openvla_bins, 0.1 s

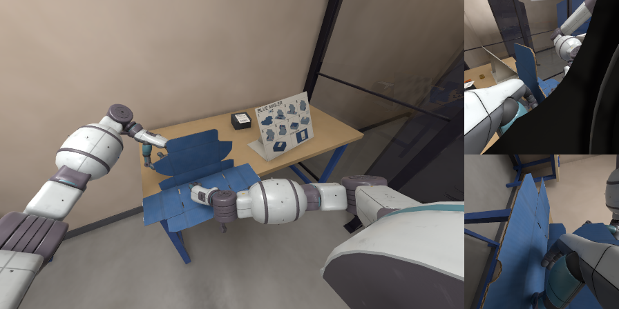R -114 166 782, 11 -3 99, -98 -14 11, 61, tips 20 20 153, 25 101 154, 6 103 154. L -298 50 725, 11 92 37, -97 17 -14, 36, tips 23 -19 142, 23 -96 143, 8 -54 93. Base. Head -25 42. Camera 665, 0 -75 -67

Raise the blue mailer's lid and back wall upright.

128 128 128 128 128 128 146 128 127 128 128 129 128 128 128 128 140 137 137 133 122 128 79 128 128 128 128 127 128 128 128 128 128 128 128 128 128
